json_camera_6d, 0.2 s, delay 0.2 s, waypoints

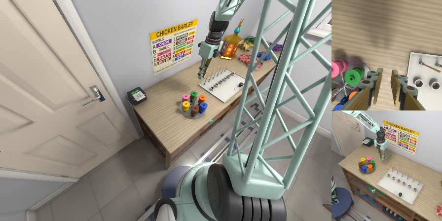R 280 -273 861, -1 59 81, 78 -50 37, 22. Base. Camera 735, 0 -58 -81
{"arm": {"position": [0.280, -0.273, 0.861], "rotation": [-0.622, -0.635, 0.458, 0.783, -0.497, 0.374], "gripper": 0.022}, "base": [0.000, 0.000, 0.000]}

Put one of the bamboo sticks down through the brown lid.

{"arm": {"position": [0.343, -0.334, 0.894], "rotation": [-0.620, -0.639, 0.454, 0.784, -0.507, 0.358], "gripper": 0.022}, "base": [0.000, 0.000, -0.001]}
